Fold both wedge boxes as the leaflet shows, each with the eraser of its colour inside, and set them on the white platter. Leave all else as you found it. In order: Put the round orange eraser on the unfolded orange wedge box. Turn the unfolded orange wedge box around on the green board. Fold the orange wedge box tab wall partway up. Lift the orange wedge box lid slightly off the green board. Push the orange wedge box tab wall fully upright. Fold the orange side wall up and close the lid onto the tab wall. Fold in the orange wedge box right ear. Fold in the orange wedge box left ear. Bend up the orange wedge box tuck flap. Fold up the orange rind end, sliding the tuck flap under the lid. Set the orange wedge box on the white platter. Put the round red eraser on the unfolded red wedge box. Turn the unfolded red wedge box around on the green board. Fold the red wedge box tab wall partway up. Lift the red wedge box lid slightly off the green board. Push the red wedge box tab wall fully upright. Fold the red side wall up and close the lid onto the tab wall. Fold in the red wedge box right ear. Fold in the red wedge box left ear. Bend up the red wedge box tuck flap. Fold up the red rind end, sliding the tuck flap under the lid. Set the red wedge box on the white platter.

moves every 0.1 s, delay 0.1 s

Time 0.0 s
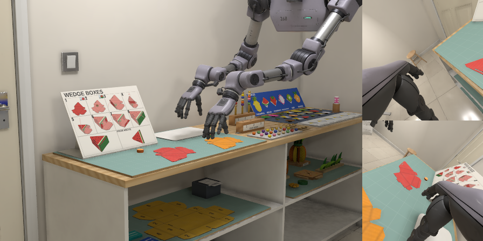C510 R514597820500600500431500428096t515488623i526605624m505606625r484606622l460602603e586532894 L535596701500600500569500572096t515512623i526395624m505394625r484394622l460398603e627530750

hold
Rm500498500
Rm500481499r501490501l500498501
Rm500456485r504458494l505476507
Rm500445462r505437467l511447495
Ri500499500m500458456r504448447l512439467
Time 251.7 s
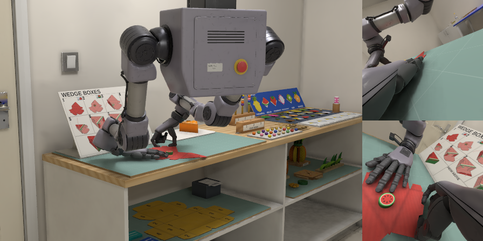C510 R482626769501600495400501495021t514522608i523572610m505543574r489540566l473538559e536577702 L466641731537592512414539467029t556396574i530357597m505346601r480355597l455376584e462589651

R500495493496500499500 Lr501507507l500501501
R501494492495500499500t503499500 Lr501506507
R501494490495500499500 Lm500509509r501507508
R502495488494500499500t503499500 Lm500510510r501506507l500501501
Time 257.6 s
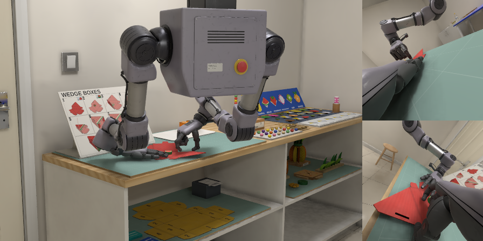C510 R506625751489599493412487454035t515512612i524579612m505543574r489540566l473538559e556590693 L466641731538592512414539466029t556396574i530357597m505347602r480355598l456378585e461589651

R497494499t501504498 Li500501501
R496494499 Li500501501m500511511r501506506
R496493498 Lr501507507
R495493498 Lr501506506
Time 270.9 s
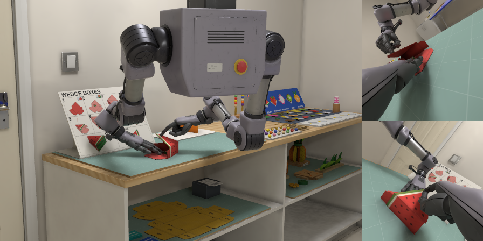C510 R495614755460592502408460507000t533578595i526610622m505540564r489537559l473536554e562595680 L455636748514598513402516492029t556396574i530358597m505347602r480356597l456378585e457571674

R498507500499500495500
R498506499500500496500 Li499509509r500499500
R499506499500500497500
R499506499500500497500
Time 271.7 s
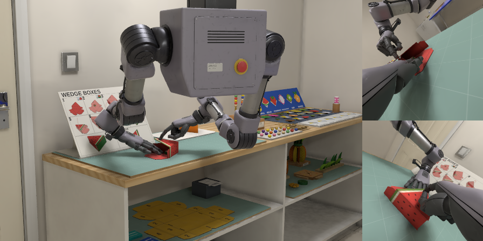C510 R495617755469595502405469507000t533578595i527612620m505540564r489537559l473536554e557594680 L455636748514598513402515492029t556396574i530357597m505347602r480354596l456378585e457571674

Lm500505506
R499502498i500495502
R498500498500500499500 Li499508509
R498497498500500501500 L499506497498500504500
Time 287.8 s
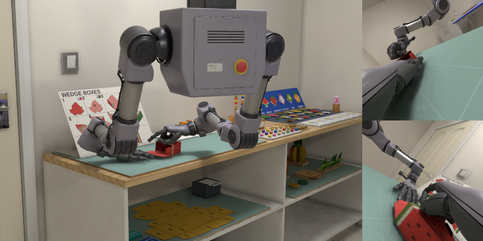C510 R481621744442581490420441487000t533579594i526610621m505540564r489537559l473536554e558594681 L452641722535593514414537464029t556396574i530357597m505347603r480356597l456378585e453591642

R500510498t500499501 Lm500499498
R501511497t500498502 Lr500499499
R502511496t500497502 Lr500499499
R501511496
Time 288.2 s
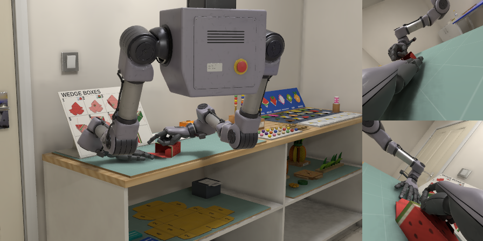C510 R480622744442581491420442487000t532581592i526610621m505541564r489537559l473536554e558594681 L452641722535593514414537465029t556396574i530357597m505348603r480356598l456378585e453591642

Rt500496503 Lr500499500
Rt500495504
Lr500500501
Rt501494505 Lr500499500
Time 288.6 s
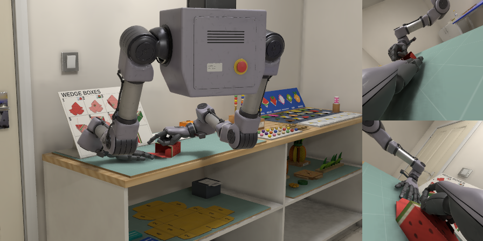C510 R481622744443582491419442487000t532581592i526610621m505541564r489537559l473536554e558594681 L452641723535593514414537465029t556396574i530357597m505348603r480356598l456378585e453591642

Rt501494506m500498500 Lm500498498
Rt501493506 L501498500r500501501
Rt501493506 L503496502500501500500r500500499
Rt500492506 L503494503m500497496r500500499
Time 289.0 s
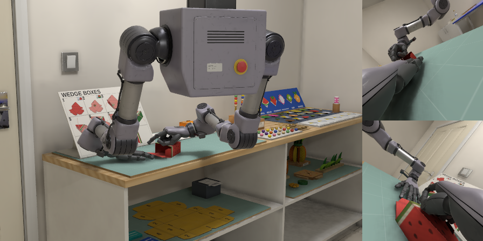C510 R480622744443582491419442487000t533580592i526610621m505540563r489537559l473536554e557594681 L452640723534593514414537465028t556396574i530357597m505348603r480356599l456378585e453591642

Rt500492507 L502493502r500500499
L504493501m500494493r500500499
Rm500500501 L506494503m500492491r500496495
Rt501492508 L508497505m500491490
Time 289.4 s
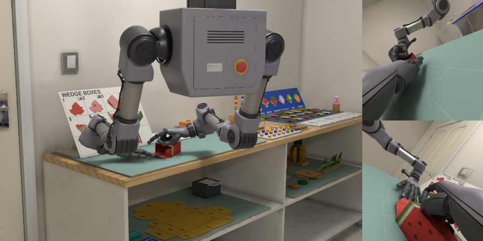C510 R480622744443582490419442487000t532579593i526610621m505539563r489537559l473536554e557594681 L453638724534593514413536466026t556396574i530357597m505352607r480360603l456378585e454591643

L509499506m500490489
Rt501491508m500501501 L511500507m500489488
L512500507m500489488r499495493
L510497505m500489487r499494492
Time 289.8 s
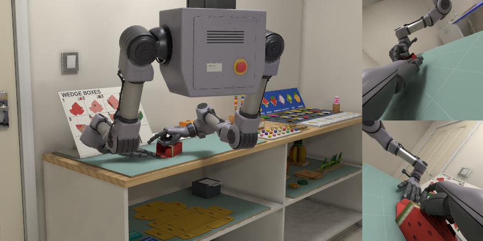C510 R481622744443582490419442487000t533578594i526610621m505540564r489537559l473536554e558594681 L454638726534593514414537465026t556396574i530357597m505353609r480360603l456378585e455590645

L504492502m500488486r499494492
R502509497 L501488498500501500500m500487484r499495492
R504507498 L503484497500501501500r499494491
R505504499500501502500 L506482498500500502500m500486482r499494491
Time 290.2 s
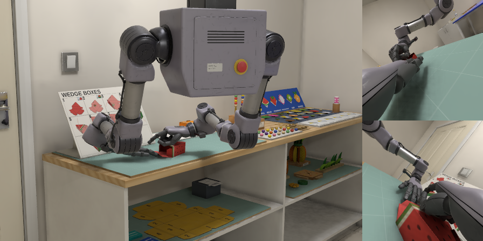C510 R481622744443582490419443487000t533577595i526610621m505541564r489537559l473536554e558594681 L455637726533594512413535465026t556396574i530357597m505353609r480359602l456378585e456590646

R506502501t499493506m500499500 L510482499500500503500m500485481r499494491
R505498500t499495505 L509487500m500485480r500498496
R503492501t499496503 Lm500499498r500500499
R504490500500501500500t500497502 Lm500504505
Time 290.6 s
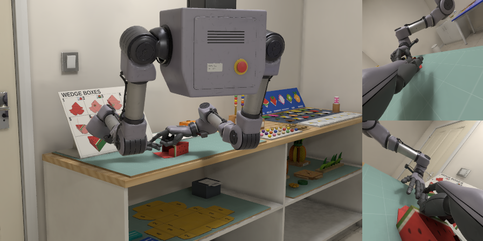C510 R483621745443581491419442488000t533573599i526610621m505540564r489537559l473536554e560595681 L458630726528595512412531464032t556396574i530357597m505341594r480355598l456378585e460591645

R509490500500502497500t500504496 L499500499m500505506
R519494499500504494500t500507494m500501500 Lr500500499
R527498498501505491500 Lm500501500
R531499498501506490500t500504497 Lm500501500r500500499
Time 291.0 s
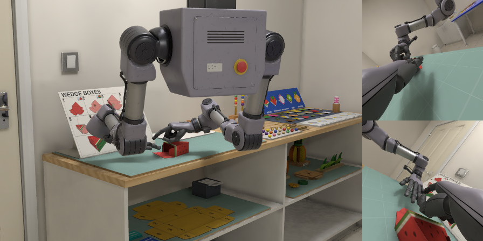C510 R487617745446584493417445490000t532574598i526610621m505540564r489537559l473536554e563596679 L458630725529595512412531465028t556396574i530357597m505348604r480358602l456378585e460591645

R532499498501506489500 Lm500501500r499496495
R529499499500506490500 Lm500496495
R522499499500504492500
R514500499500503495500
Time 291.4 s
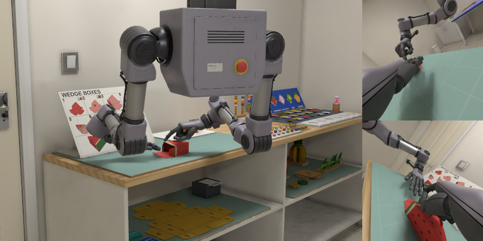C510 R501617744458591498409458497000t532578595i526610621m505541564r489537559l473536554e570597675 L458630725529595512412531465026t556396574i530357597m505352609r480359603l456378585e460591645

hold
Lm500501500
Lm500497496
hold
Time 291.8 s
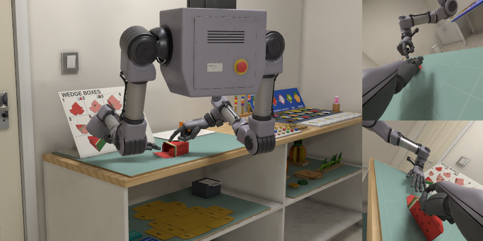C510 R504617744462593499407462500000t532578595i526610621m505541564r489537559l473536554e572597674 L458630725529595512412531464027t556396574i530357597m505350607r480359602l456378585e460591645

hold
hold
R500500501
hold
hold
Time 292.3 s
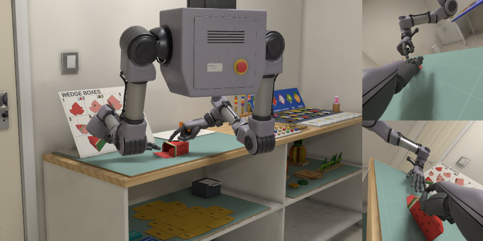C510 R504617744462593499407462499000t532578595i526610621m505541564r489537559l473536554e572597674 L458630725529595512412531465028t556396574i530357597m505350606r480359602l456378585e460591645

Lm500501500
Lm500497496
R502500500500501499500 Lm500496495
R510499500500503499500
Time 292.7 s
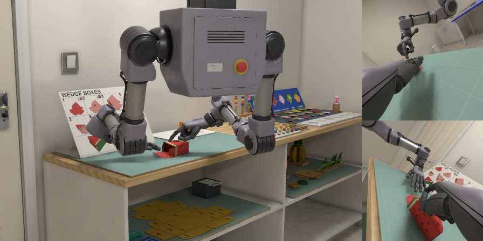C510 R504617744462593499407462500000t532578595i526610621m505541564r489537559l473536554e572597674 L458630725529595512412531465027t556396574i530357597m505351608r480359602l456378585e460591645

R520499500500507498500
R530499499500510497500
R535499499500512496500 Lm500501500
R535500501500512496500 Lm500497496
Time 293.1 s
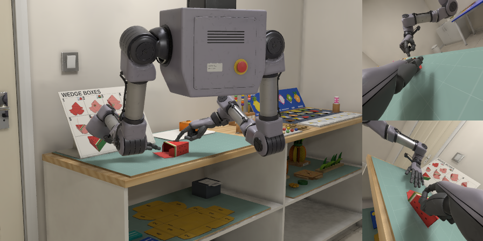C510 R514616744466594503407466510000t532578595i526610621m505541564r489537559l473536554e580597671 L458630725529595512412531465028t556396574i530357597m505350606r480359602l456378585e460591645

R531503504500511496500
R522508509500507496500
R513512513499503495500
R508514516499500495500
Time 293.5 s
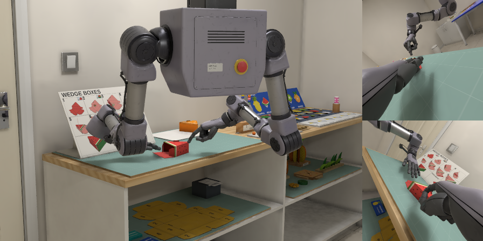C510 R526619748473596506407473523000t532578595i526610621m505541564r489537559l473536554e594595670 L458630725529595512412531464027t556396574i530357597m505350606r480359602l456378585e460591644

R504514515499500496500
R498512512
R492509508
R489504506
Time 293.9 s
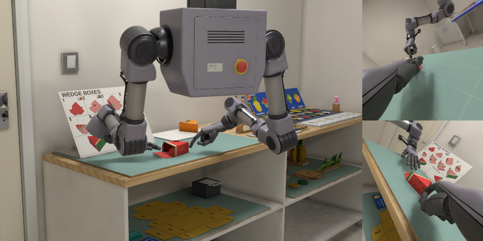C510 R526624753477597505406476523000t532578595i526610621m505541564r489537559l473536554e592595673 L458630725529595512412531465027t556396574i530357597m505350606r480359602l456378585e460591645

R489502506
R489500507
R489500507
R488499507
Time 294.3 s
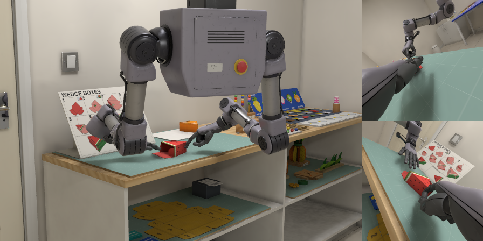C510 R522625756477597506406476523000t532578595i526610621m505541564r489537559l473536554e585596675 L458630725529595512412531465027t556396574i530357597m505350606r480359602l456378585e460591645

R491499504
R499496500
R506492497501500501500
R507487496501500502500
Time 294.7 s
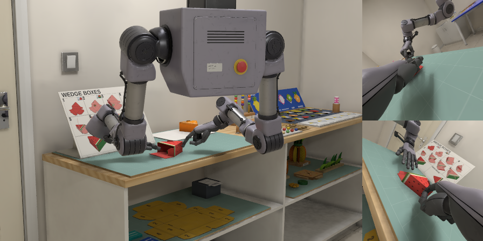C510 R519624757477597506406476523000t532578595i526610621m505541564r489537559l473536554e580596677 L458630725529595512412531465027t556396574i530357597m505350606r480359602l456378585e460591645

R505483497501500504500
R503482498501500505500
R501485498501499504500
R496491496501496503500
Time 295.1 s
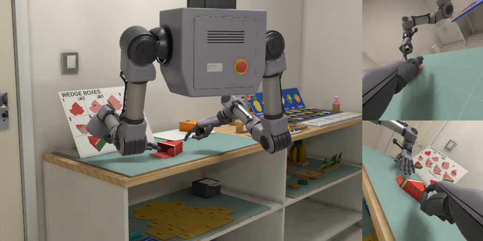C510 R521617756471596507407471522000t532578595i526610621m505541564r489537559l473536554e587595676 L458630725529595512412531465027t556396574i530357597m505350606r480359602l456378585e460591645

R489498494500493503500
R483502491500490503500
R479503488500488503500
R477502486500487503500
